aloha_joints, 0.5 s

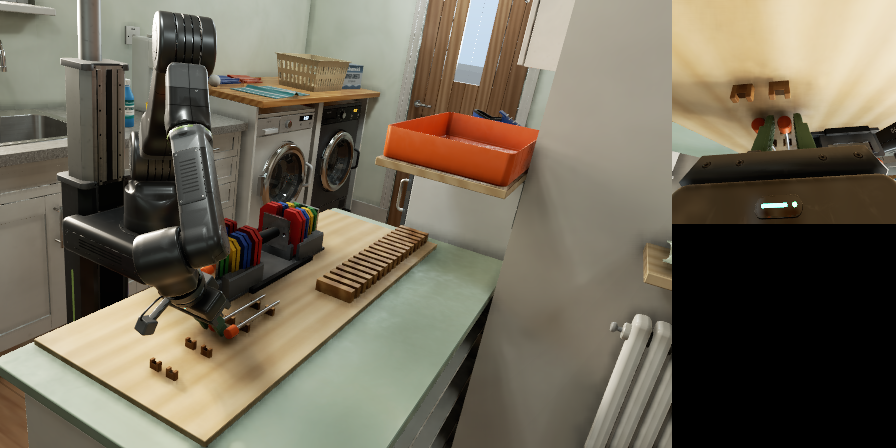R joints 37 55 75 29 75 -140, 469 -246 31, 0 58 -82, -100 0 0, 27. Torso joints 517. Base. Camera 1011 -914 573, -41 84 -35, 87 48 14
[0.638, 0.959, 1.301, 0.503, 1.311, -2.446, 0.24, 0.517, 0.000, 0.000, 0.000]

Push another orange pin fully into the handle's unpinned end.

[0.639, 0.931, 1.304, 0.502, 1.331, -2.431, 0.09, 0.518, 0.000, 0.000, 0.000]
